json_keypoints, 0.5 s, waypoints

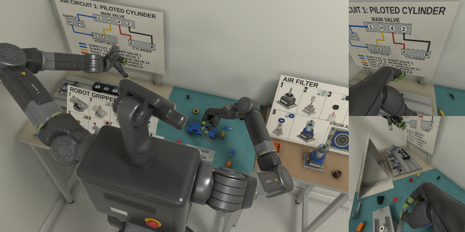R 420 -95 136, -50 32 -80, 63 78 -7, 1, tips 15 34 125, 16 56 126, 7 45 62, -10 42 56, -22 42 51. L 532 302 270, 29 -51 -81, -86 -50 0, 96, tips 15 12 123, 21 -106 124, 4 -106 125, -13 -107 122, -28 -104 102. Base. Camera -355 -198 1159, 61 19 -77, 30 -95 0
{"right": {"points": [479.4, -133.9, 231.9, 412.8, -103.2, 136.3, 426.2, -86.6, 134.7], "thumb": [14.8, 34.1, 124.7], "index": [16.1, 56.0, 125.6], "middle": [6.5, 44.9, 62.5], "ring": [-9.7, 42.1, 56.1], "little": [-21.9, 41.6, 50.6]}, "left": {"points": [496.9, 363.2, 367.7, 481.8, 273.2, 270.5, 582.2, 331.4, 270.3], "thumb": [15.0, 12.0, 123.1], "index": [21.1, -105.7, 124.2], "middle": [4.0, -106.2, 125.3], "ring": [-12.5, -106.9, 121.5], "little": [-28.1, -104.4, 102.2]}, "base": [0.0, 0.0, 0.000]}

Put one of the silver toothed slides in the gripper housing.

{"right": {"points": [415.7, -65.9, 196.5, 334.4, -75.2, 108.1, 336.8, -55.4, 106.1], "thumb": [17.2, 47.0, 120.9], "index": [18.2, 44.9, 120.7], "middle": [6.5, 44.9, 62.3], "ring": [-9.8, 42.2, 56.1], "little": [-21.3, 40.8, 51.1]}, "left": {"points": [496.6, 363.7, 367.6, 481.6, 273.6, 270.5, 581.9, 331.8, 270.3]}, "base": [0.0, -0.1, 0.000]}
